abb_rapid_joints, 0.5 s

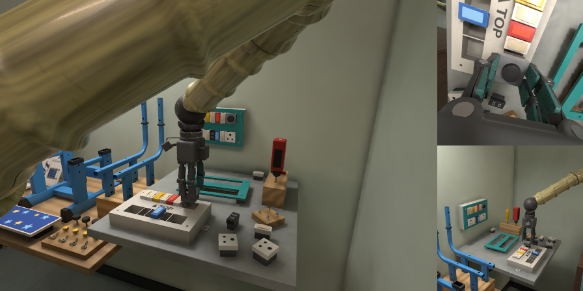R joints 136 42 41 122 -67 -63 -42, 618 -198 101, 0 0 -100, 98 19 0, 44. Torso joints 583. Base. Camera 103 -576 394, 84 48 -25, 50 -87 3
MoveAbsJ [136.1,42.1,40.7,121.8,-67.3,-62.6,-41.7], vmax, fine, tool0;
g_MoveTo 44.0;
Set_torso [582.8];
Set_base [0.0,0.0,0.0];

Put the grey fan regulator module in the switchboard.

MoveAbsJ [134.2,42.1,40.2,122.0,-69.4,-61.2,-40.6], vmax, fine, tool0;
g_MoveTo 35.9;
